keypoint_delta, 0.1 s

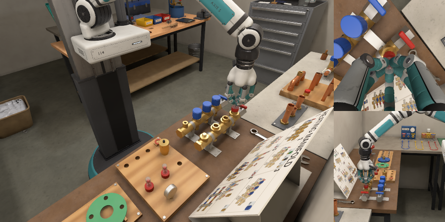R 260 458 645, 0 100 0, 57 0 -82, 10, tips 0 -13 145, 12 -4 145, 8 10 145, -8 11 145, -13 -4 145. Base. Camera 585, -3 61 79, 100 5 0

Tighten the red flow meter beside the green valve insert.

R500498500513501493484500503t500510494i486505491m489488490r509487491l513505491 B500500500
